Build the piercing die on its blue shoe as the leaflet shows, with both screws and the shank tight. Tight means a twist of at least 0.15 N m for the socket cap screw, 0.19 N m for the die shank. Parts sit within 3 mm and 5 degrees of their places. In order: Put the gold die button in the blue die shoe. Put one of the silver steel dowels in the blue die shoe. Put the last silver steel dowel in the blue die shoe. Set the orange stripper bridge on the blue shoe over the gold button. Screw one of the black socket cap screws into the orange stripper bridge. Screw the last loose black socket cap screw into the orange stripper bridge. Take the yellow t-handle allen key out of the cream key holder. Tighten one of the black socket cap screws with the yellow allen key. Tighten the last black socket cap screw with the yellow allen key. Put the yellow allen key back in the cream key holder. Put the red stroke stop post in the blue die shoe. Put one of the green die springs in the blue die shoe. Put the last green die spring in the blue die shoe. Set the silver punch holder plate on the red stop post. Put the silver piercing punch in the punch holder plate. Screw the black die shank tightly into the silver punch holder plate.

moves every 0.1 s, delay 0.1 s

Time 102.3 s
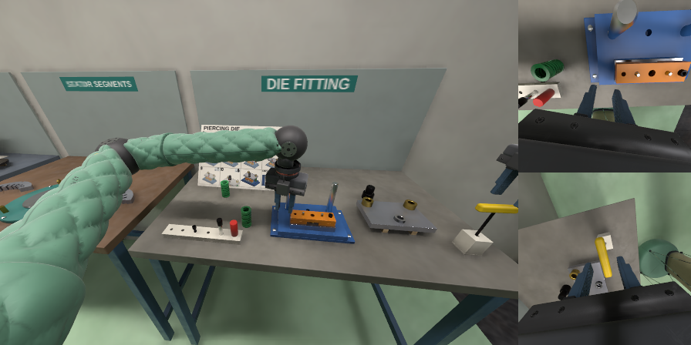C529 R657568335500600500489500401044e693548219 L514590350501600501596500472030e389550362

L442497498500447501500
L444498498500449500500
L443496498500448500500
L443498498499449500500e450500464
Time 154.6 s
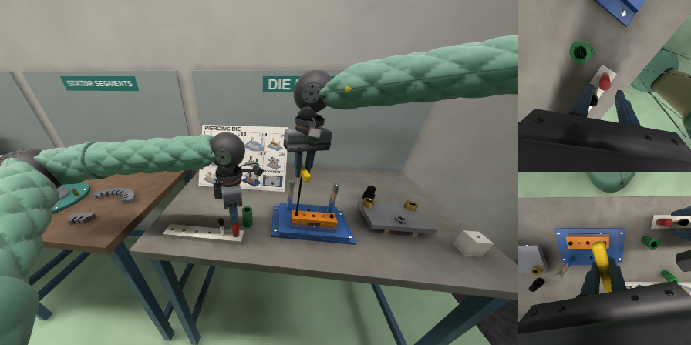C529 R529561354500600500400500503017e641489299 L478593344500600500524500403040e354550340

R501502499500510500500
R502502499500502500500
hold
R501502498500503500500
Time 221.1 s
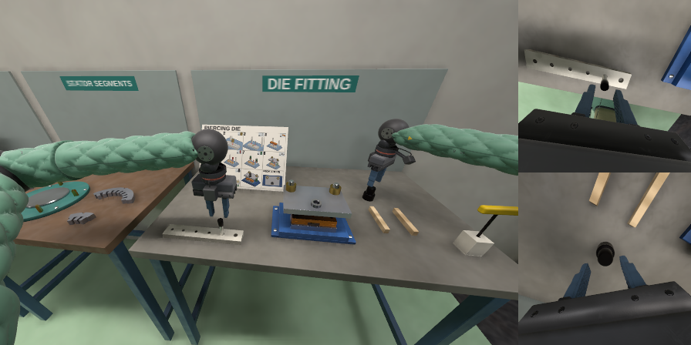C529 R618596399501600500417501444054e674539285 L468592346499600500599501489034e344548331

L499513499
L499514499
L499511499
L500506499
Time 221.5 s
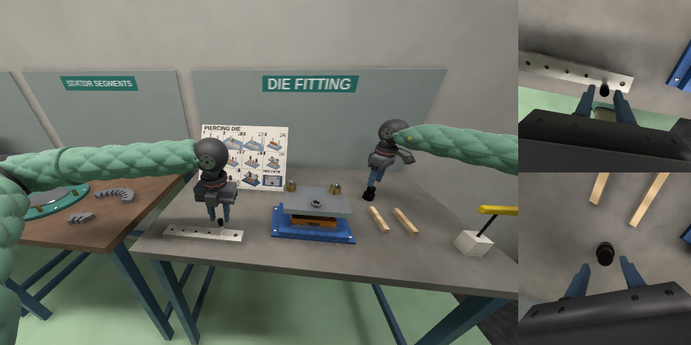C529 R618596399501600500417501444054e674539285 L468597346499600500599501489034e343550331

L500502499
hold
hold
L499498499500500499466
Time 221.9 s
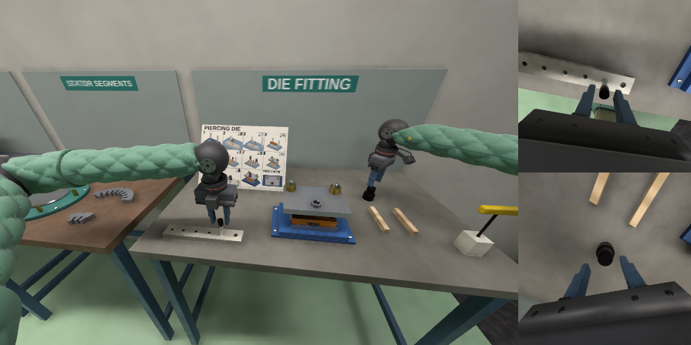C529 R618596399501600500417501444054e674539285 L468598346499600500599501489034e343551331

hold
L500499499500500500500
L500499499
hold
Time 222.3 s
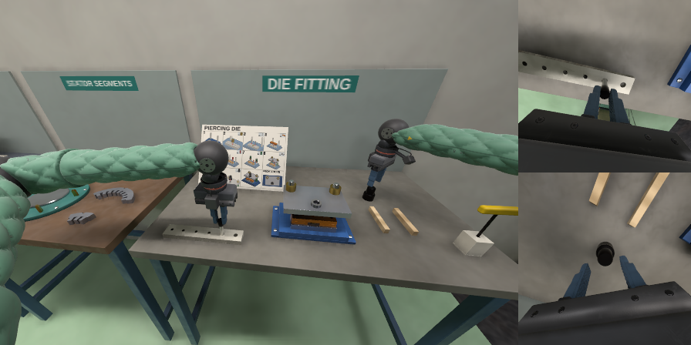C529 R618596399501600500417501444054e674539285 L468598346500600500599500489017e343551331

hold
L500493499
L500485499
L500472499e502487502
L501460499e504481503
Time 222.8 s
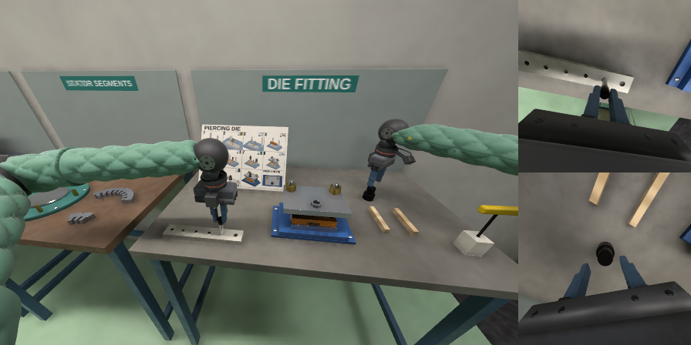C529 R618596399501600500417501444054e674538285 L468594346500600500599500489017e343548331

L508452500e513479510
L517452500e521479517
L530459502e533478526
L541469503e543481532
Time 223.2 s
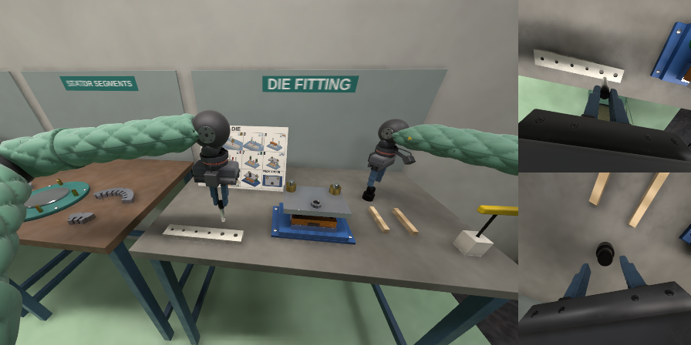C529 R618596399501600500417501444054e674539285 L471578346500600500599500489017e348541334

L548480503e550486535
L552487503e552488534
L552491503
L553492504
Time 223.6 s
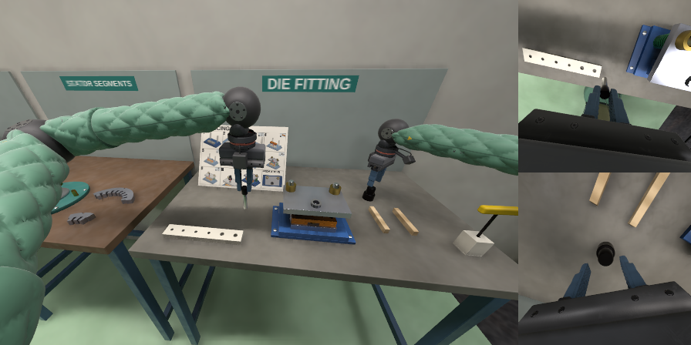C529 R618597399501600500417501444054e674539285 L490569348499600500599501489017e367533347

L552492504e554492525
L553492504
L553491504
L552491503
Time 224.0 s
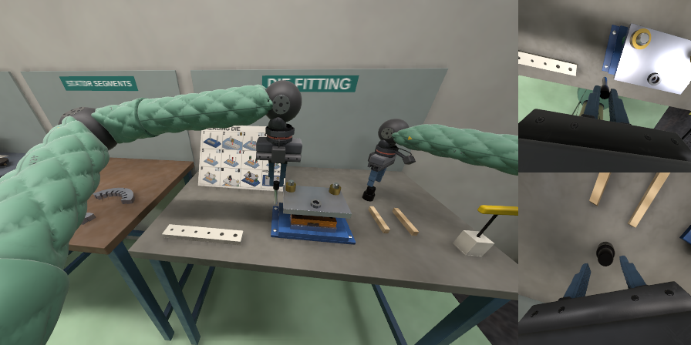C529 R618597399501600500417501444054e673538285 L516565350499600500599501489017e395527360

L548492503e550495513
L544493503e546495510
L536495503e539499508
L527498502e530502506
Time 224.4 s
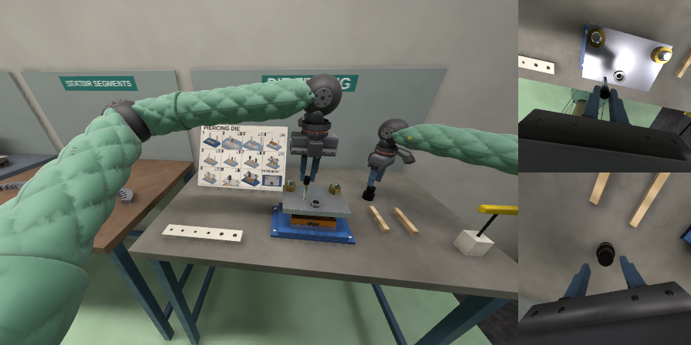C529 R617596399501600500417501444054e673538285 L536563352499600500599501489017e414524364

L513503501e516505504
L504506499
hold
L498500499
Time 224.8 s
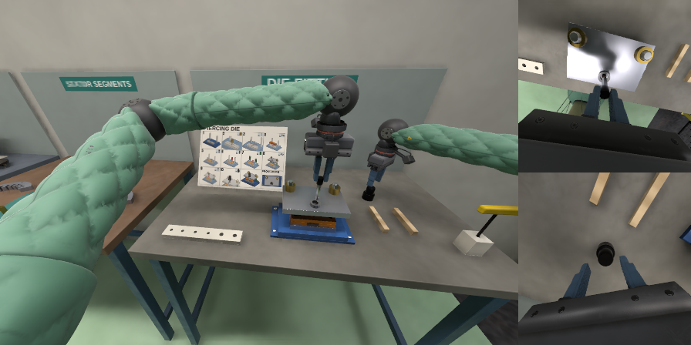C529 R617597399501600500417501444054e673538285 L542565352500600500599500489017e418525365

hold
hold
hold
hold
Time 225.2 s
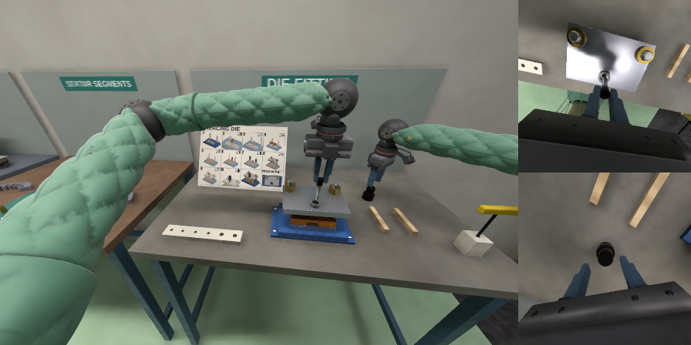C529 R617597399501600500417501444054e673538285 L542565353500600500599500489017e418524365

L498498499
hold
L498498499
hold
hold
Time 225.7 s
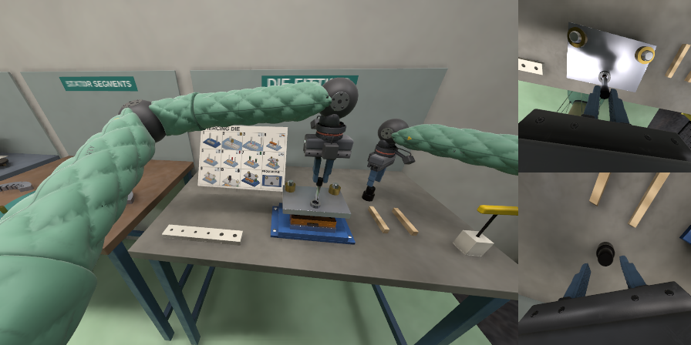C529 R617597399501600500417501444054e673538285 L542565353500600500599500489017e417524365

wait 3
L499503499
L499508498
L498511498
L498511499
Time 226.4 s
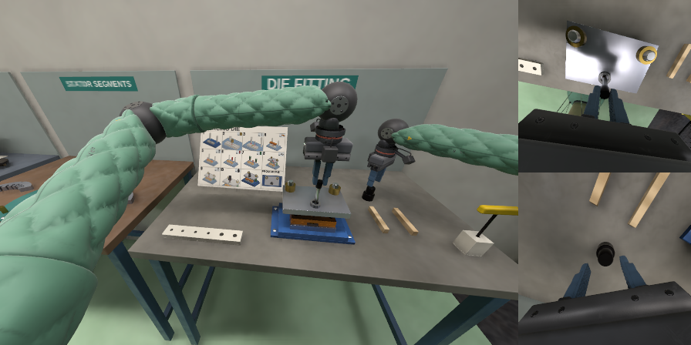C529 R617597399501600500417501444054e673538285 L542567352500600500599500489017e417526365

L499509499
L499506499
L499502499
hold
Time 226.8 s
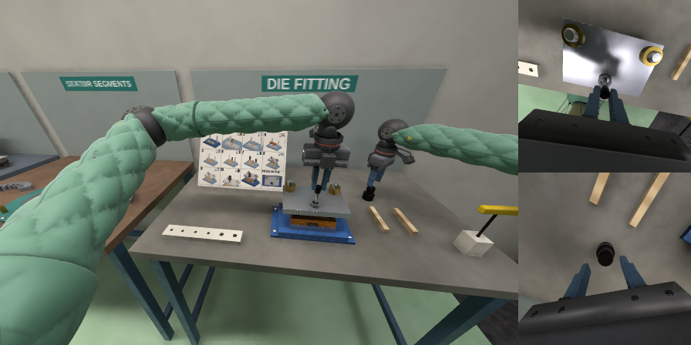C529 R617597399501600500417501444054e673538285 L541572352500600500599500489017e417528365

L499498499
hold
L499499499
L499503499
L499509499
L499516499e503510502
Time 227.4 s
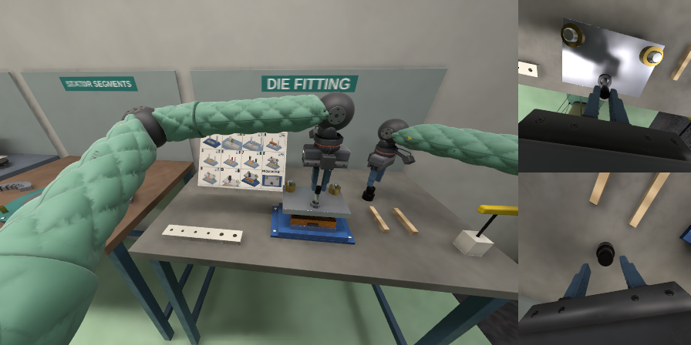C529 R617597399501600500417501444054e673538285 L542573352500600500599500489017e417530366

L499520499
L498519499
L499515499
L499509499
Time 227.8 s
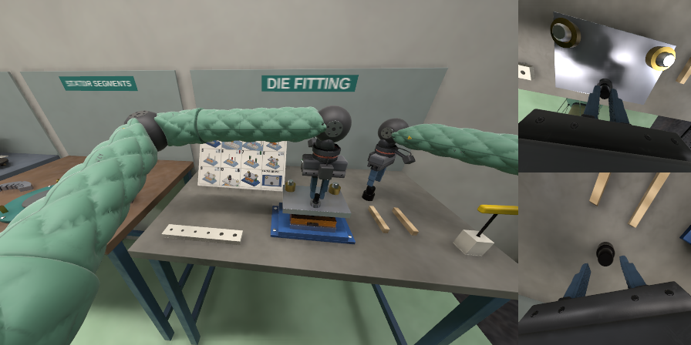C529 R617596399501600500417501444054e673538285 L541580352500600500599500489017e417532366

L499505499
L499502499
hold
hold
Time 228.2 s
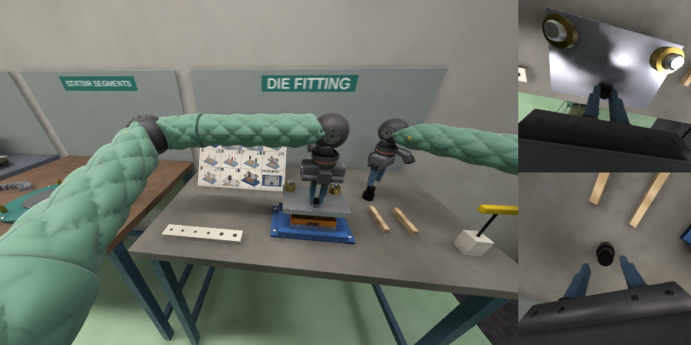C529 R617596399501600500417501444054e673538285 L542583352500600500599500489017e417534367

L499500499500500500515
L499500499500500500513
hold
hold
hold
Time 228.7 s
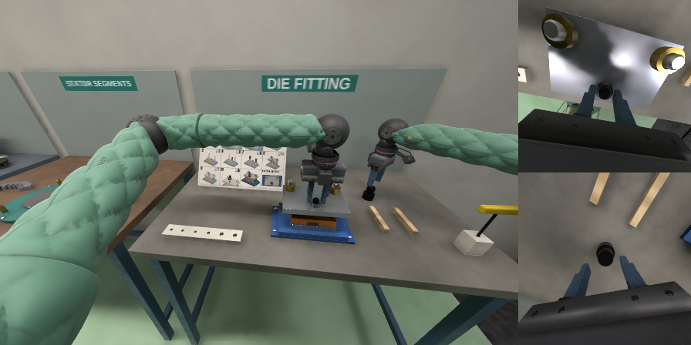C529 R617596399501600500417501444054e673538285 L542584352500600500599500489030e417534367

hold
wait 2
R498502500500500501500 L498492499
R498507500 L497484499
R498514499 L489475500
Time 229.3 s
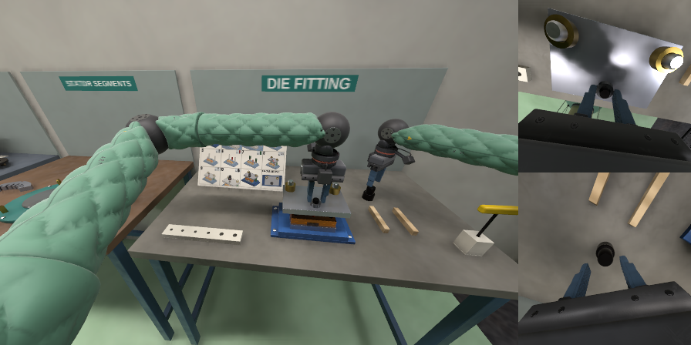C529 R617598399500600500417500444054e673539285 L541581352500600500599500489030e417533366

R498518499 L477470501500500500540e481490495
R498516499 L461475502e465494492
R498511499 L449484503e453500489
R498508499 L444489504e449504486
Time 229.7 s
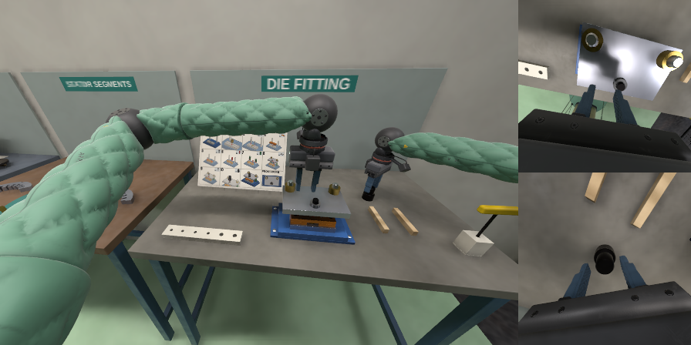C529 R617605399500600500417500444054e673542285 L529573353500600500599500489045e407530364

R499504499 L444489504e449505484
R500501499 L445489504e450506482
L445489504e450508480
L446490504e452508478
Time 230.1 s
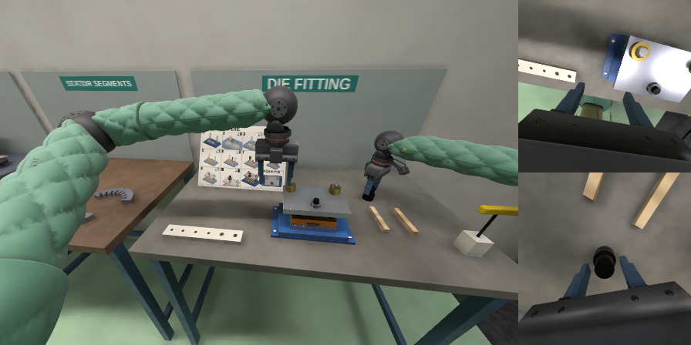C529 R617607399500600500417500444054e674543285 L507568355500600500599500489070e385530356

L450491504e457507478
L459494503500500500500e465508481
L469497502e475508486
L482503500
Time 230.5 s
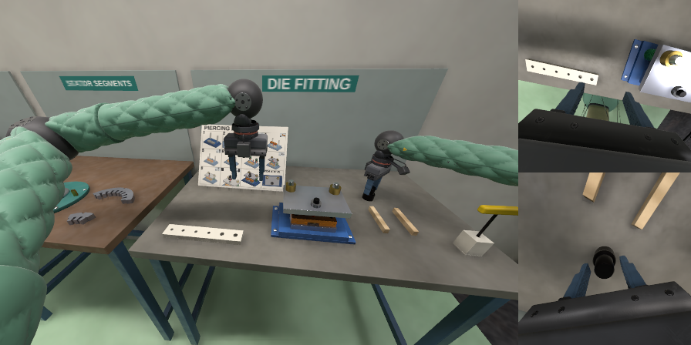C529 R617607399500600500417500444054e674543285 L488565357500600500599500489070e366532346

L493506500
L499505499
hold
R499498499
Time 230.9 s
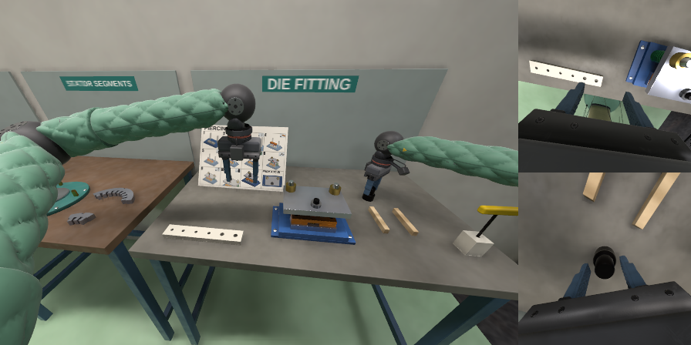C529 R617607399500600500417500444054e674543285 L485568357500600500599500489070e362534344

R499498499500500500460
R499498499500500500460
R499498499500500500460
R499498499500500500469
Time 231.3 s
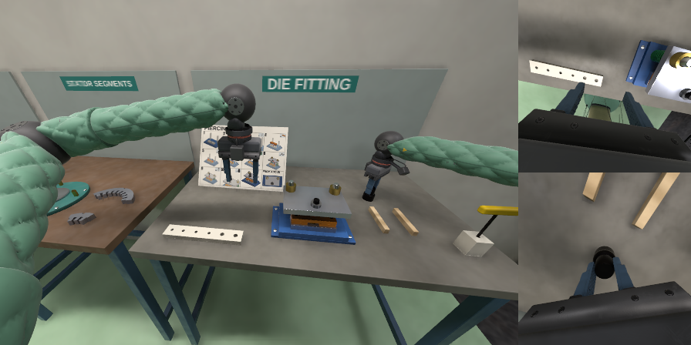C529 R617607399500600500417500444031e674543285 L485568357500600500599500489070e362534344

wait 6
R498498499
hold
hold
hold
R499492499
R499483499
R498468499500499500500
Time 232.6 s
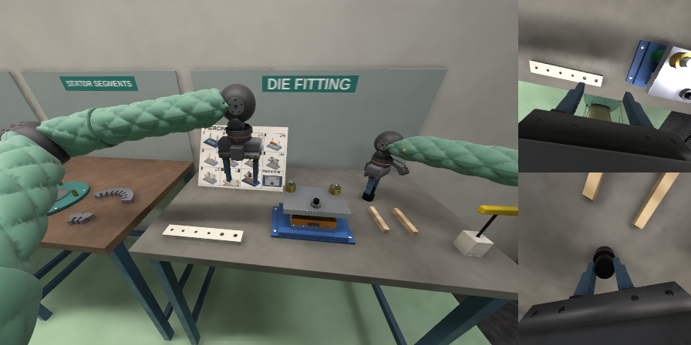C529 R617607399500600500417500444031e674543285 L485568357500600500599500489070e362534344

R495455497500496500500
R489448493500487500500
R481448488500476500500e494483505
R472458482500464500500e494485505
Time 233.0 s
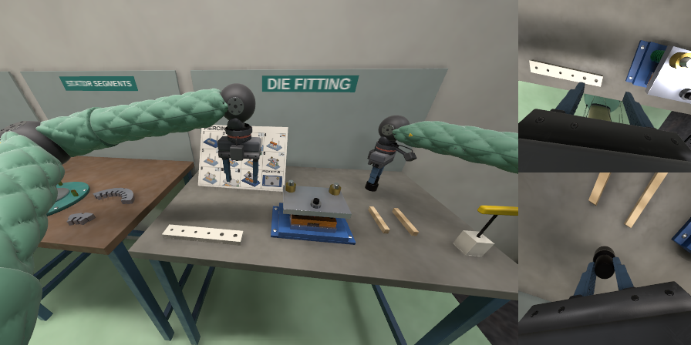C529 R614588397499600500425499434031e673536284 L485568357500600500599500489070e362534344

R464466478500454500500e493490508
R461473475500448500500e494495508
R460479475499447500500e493496510
R460481475499447500500e492497512
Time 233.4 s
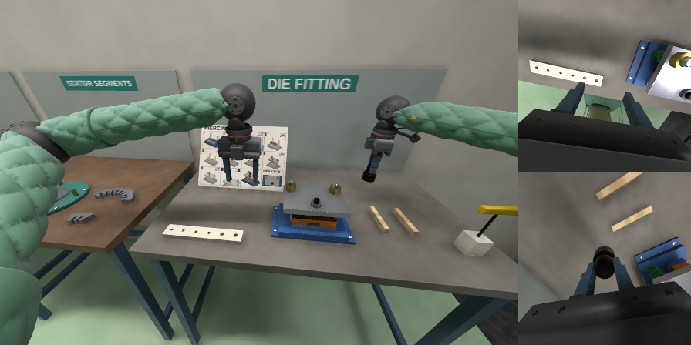C529 R602576389500600500474500403031e673532284 L485567357500600500599500489070e362534344

R459481474499447500500e491496513
R459481474500447500500e490496514
R459481474500446499500e490498515 L499499499
R460481475500447499500e488498517
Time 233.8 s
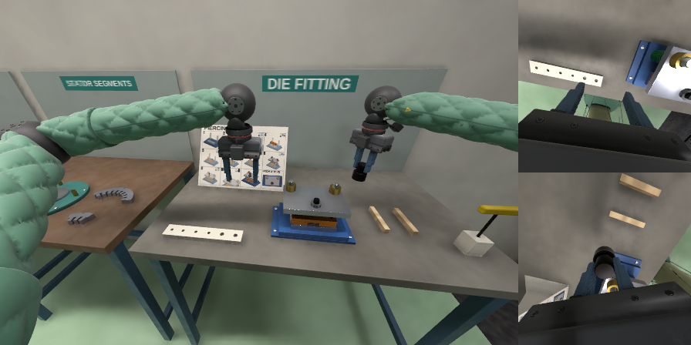C529 R583568377501600500558499419031e670529288 L485567357500600500599500489070e362534344

R459481475499447500500e487497518
R459481475499446500500e486496519
R459481474500446500500e485497520
R459481474500446499500e484498521
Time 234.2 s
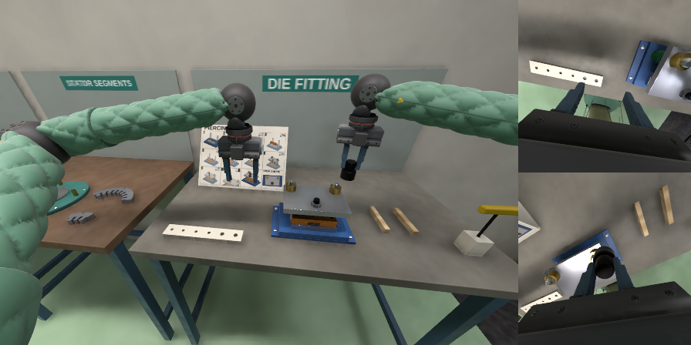C529 R569562368502600500597498474031e666527292 L485567357500600500599500489070e362534344

R460481474500446499500e482498522
R460482475500447500500e482499522
R461487476500448500500e481501523
R469506480500459500500e486511520
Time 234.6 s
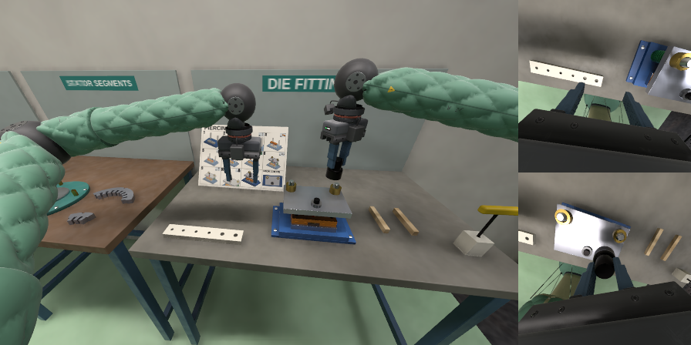C529 R550554356502600502581497559031e658525302 L485567357500600500599500489070e362534344

R479525486500472500500e493520515
R491532493500486500500e498522509
R498528497e502518504
R500519498e501514503
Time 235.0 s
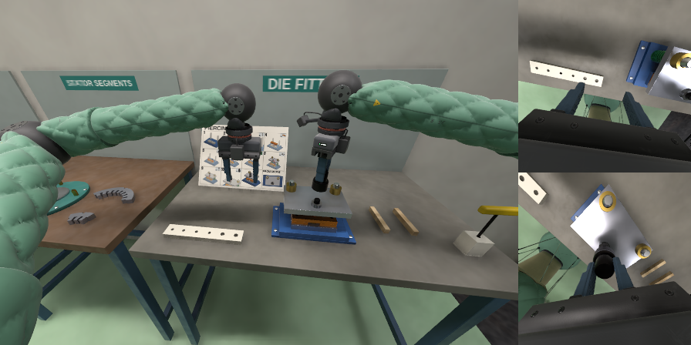C529 R542564352501600503556497583031e657532306 L485568357500600500599500489070e362534344

R500510498e501509502
R500504498500500500500e500507502
Re499504502
hold
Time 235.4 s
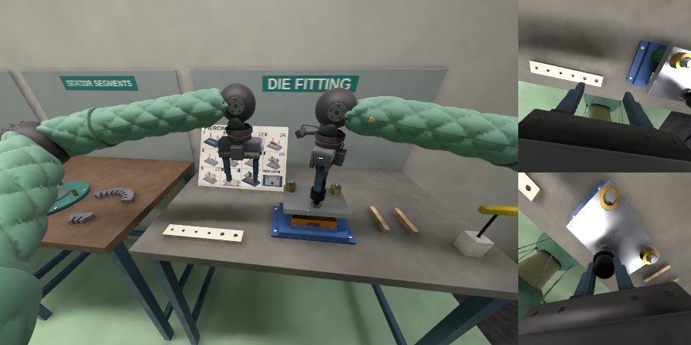C529 R542570352501600503556497583031e657534306 L485568357500600500599500489070e362534344

hold
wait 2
R501498499
hold
hold
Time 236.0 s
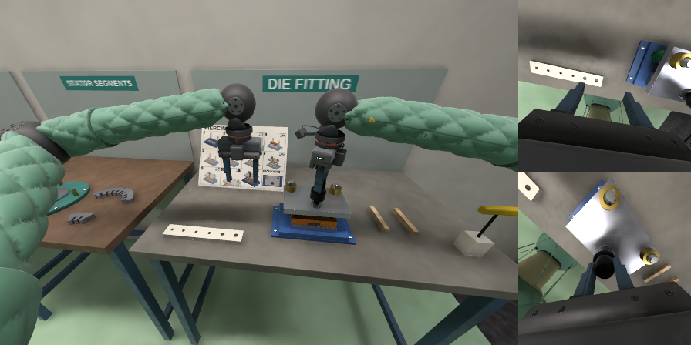C529 R543570352501600503556497583031e658534306 L485568357500600500599500489070e362534344

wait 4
R501502499
R501507499500500501500
R501510499
R501509499
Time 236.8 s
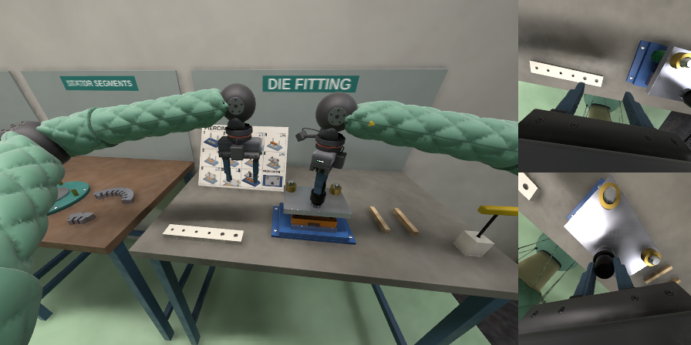C529 R543572352500600502556498583031e658535305 L485568357500600500599500489070e362534344

R500507499
R500505499
hold
R500499498
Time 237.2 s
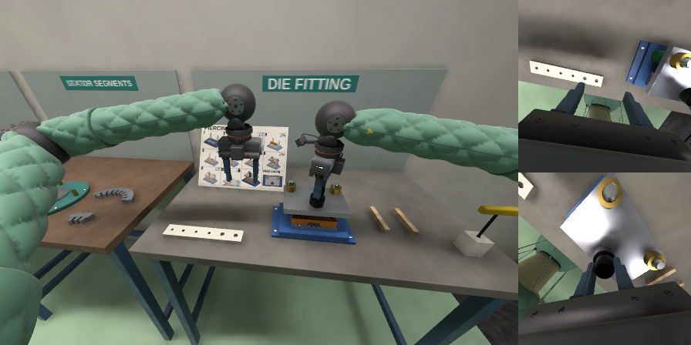C529 R543576352500600503556497583031e659538305 L485568357500600500599500489070e362534344

hold
hold
R500498499500523501500e499496500
R500499499500545501500
R500499499500556501500
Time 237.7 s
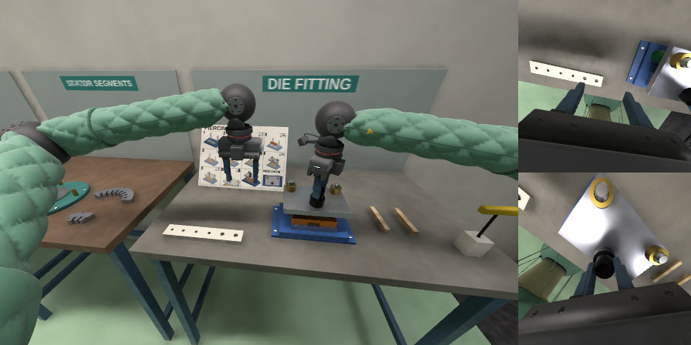C529 R543576352500600503573498568031e659537305 L485568357500600500599500489070e362534344

R500499499500555501500e499493500
R501499499500556501500
R501499499500556501500e499491499
R501499499500556501500
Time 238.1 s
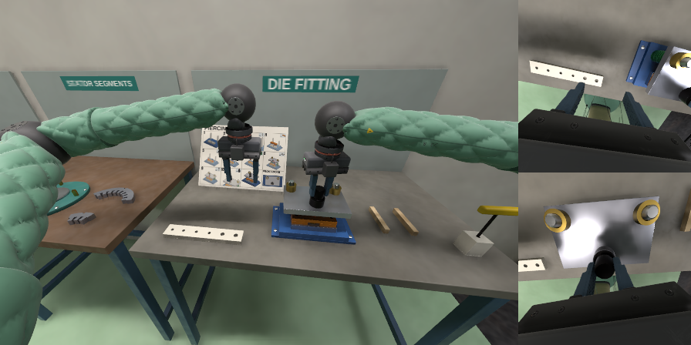C529 R543576352500600503599500484031e659532304 L485568358500600500599500489070e362534344

R501499499500556501500e499491499
R501499499500555501500
R501499499500556501500e498490499
R501499499500556501500
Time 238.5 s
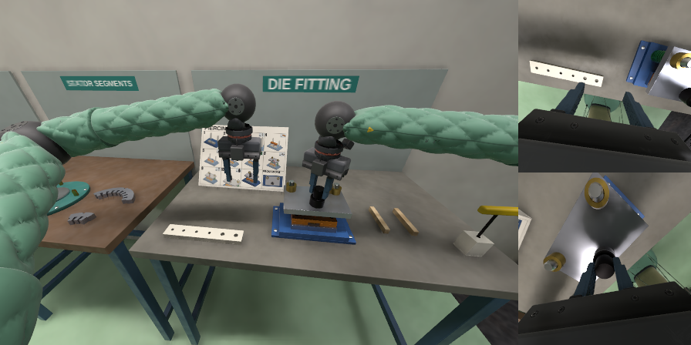C529 R543576352500600503564502423031e659528303 L485568358500600500599500489070e362534344

R501499499500557501500
R501499499500556501500e497491500
R501499498500555501500
R501499498500556501500e497489499
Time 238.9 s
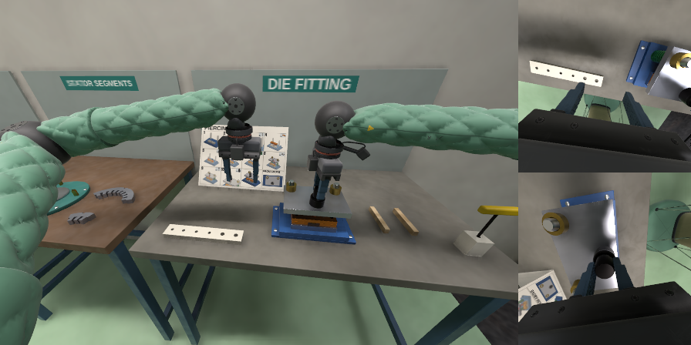C529 R543576352500600503488503401031e659524302 L485568358500600500599500489070e362534344

R501499498500556501500
R501499498500556501500e497489499
R501499498500556501500
R501499498500557501500e497489499
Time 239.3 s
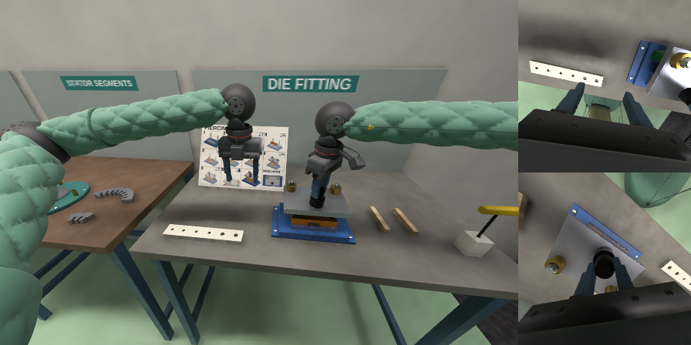C529 R543576352500600503419502441031e658518300 L485568357500600500599500489070e362534344

R501499498500557501500
R501499498500555501500e496489499
R501499498500556501500
R501499498500555501500e495488499
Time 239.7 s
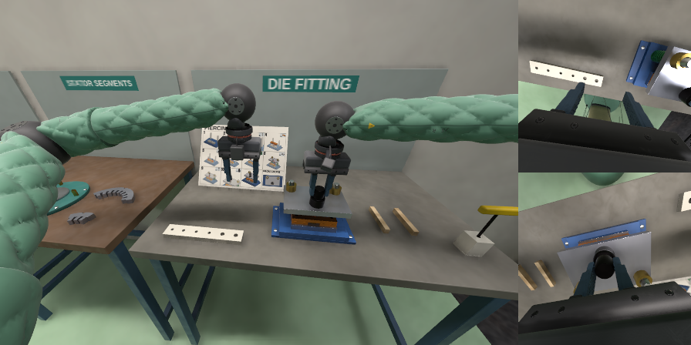C529 R543576352500600503402500520031e657513298 L485568357500600500599500489070e362534344

R501499498500555501500
R500499498500556501500e494487500
R500499498500556501500
R500499498500555501500e494486499
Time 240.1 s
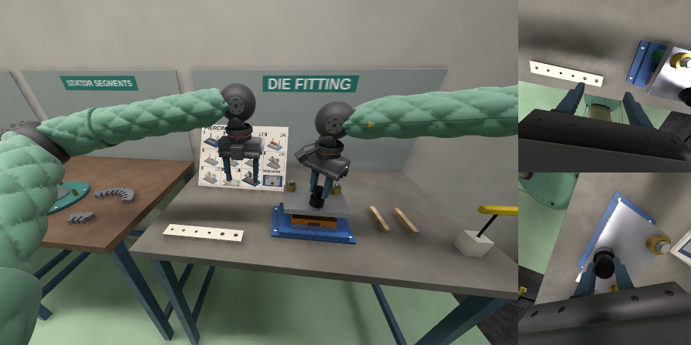C529 R543576352500600503457498590031e655505296 L485568357500600500599500489070e362534344

R500499498500551501500
R500499498500533501500
R500498498499513500500
hold
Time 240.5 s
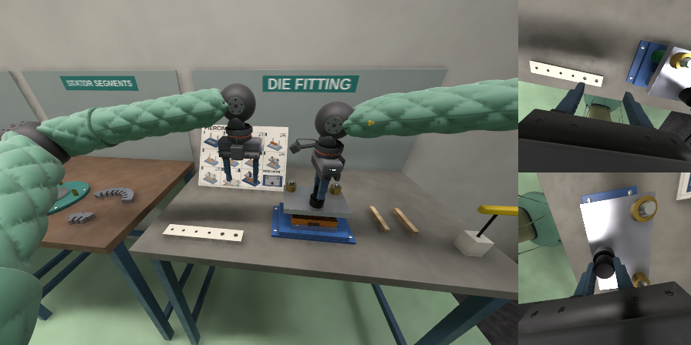C529 R543576352501600503505497600031e654501294 L485568357500600500599500489070e362534344

hold
R500500498500500500515
R500500498500500500506
hold
hold
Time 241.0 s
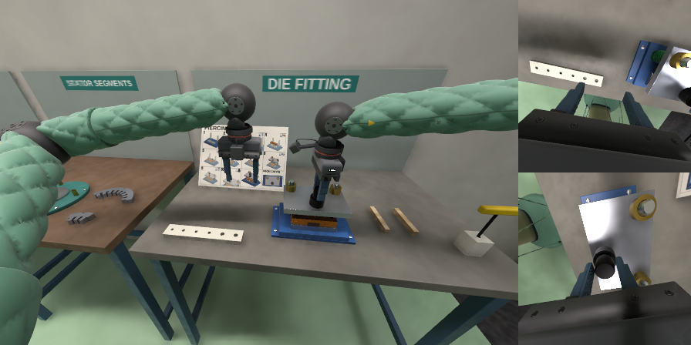C529 R543576352501600503506497600038e654501294 L485567357500600500599500489070e362534344

R501498500499496500500
R500498499499477499500e500507506
R500499499500457499500
R500499499500446499500e503517508
